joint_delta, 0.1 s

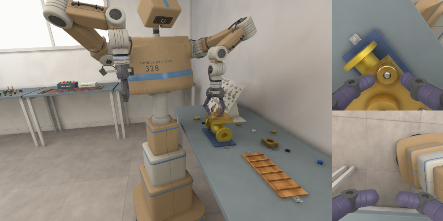R joints 132 35 -116 123 -71 27 8, 325 -248 316, 0 0 -100, -97 23 0, 18, tips 0 -18 131, 0 17 131. L joints 112 22 -126 124 -56 2 -136, 306 201 171, 0 0 -100, -78 -62 0, 30, tips 0 23 146, 0 -23 147. Torso joints 637. Base. Camera 1005 -331 504, -88 33 -34, 36 93 -5

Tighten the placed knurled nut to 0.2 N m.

R501500500500500501500500t500499500i500500500 L488509518500482497752502t500500500i500499500 B500500500
